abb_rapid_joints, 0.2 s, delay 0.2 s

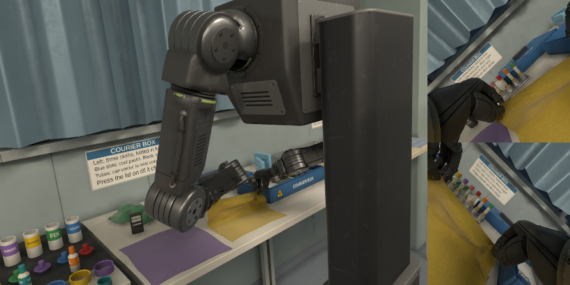R joints -19 43 -29 111 -36 -35 76, 393 -241 69, 37 0 -93, 93 2 37, 0, tips 13 37 102, 15 49 105, 4 48 105, -11 44 102, -23 45 92. L joints 15 13 -70 96 -37 -65 76, 423 -49 87, 36 -5 -93, -92 12 -37, 0, tips 12 -39 102, 18 -48 105, 3 -47 104, -10 -43 102, -23 -44 92. Torso joints 882. Base. Camera -352 564 473, 76 -63 -19, -65 -75 -10
T_ROB_R: MoveAbsJ [-19.4,42.8,-28.7,111.4,-35.6,-35.3,75.8], vmax, fine, tool0;
T_ROB_R: g_MoveTo 0.0;
T_ROB_R: Set_thumb [12.8,37.5,101.8];
T_ROB_R: Set_index [15.3,49.0,104.6];
T_ROB_R: Set_middle [3.7,48.1,104.7];
T_ROB_R: Set_ring [-10.6,43.8,101.7];
T_ROB_R: Set_little [-22.8,45.4,92.0];
T_ROB_L: MoveAbsJ [14.9,13.2,-70.0,95.7,-37.2,-64.7,75.6], vmax, fine, tool0;
T_ROB_L: g_MoveTo 0.0;
T_ROB_L: Set_thumb [12.5,-39.3,102.3];
T_ROB_L: Set_index [18.5,-47.7,105.0];
T_ROB_L: Set_middle [3.1,-47.2,104.5];
T_ROB_L: Set_ring [-10.2,-42.9,102.3];
T_ROB_L: Set_little [-23.3,-44.2,91.7];
Set_torso [882.2];
Set_base [0.0,0.0,0.0];

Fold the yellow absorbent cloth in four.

T_ROB_R: MoveAbsJ [-8.2,44.8,-34.5,106.8,-20.6,-37.4,68.1], vmax, fine, tool0;
T_ROB_R: Set_thumb [17.9,65.7,83.5];
T_ROB_R: Set_index [16.9,29.1,95.5];
T_ROB_R: Set_middle [4.2,38.6,100.3];
T_ROB_R: Set_ring [-10.6,43.7,101.8];
T_ROB_R: Set_little [-22.7,45.3,92.0];
T_ROB_L: MoveAbsJ [19.4,10.6,-66.7,90.5,-27.3,-62.8,70.4], vmax, fine, tool0;
T_ROB_L: Set_thumb [17.7,-69.6,81.5];
T_ROB_L: Set_index [16.8,-28.1,95.7];
T_ROB_L: Set_middle [4.4,-37.7,100.4];
T_ROB_L: Set_ring [-10.2,-43.7,102.3];
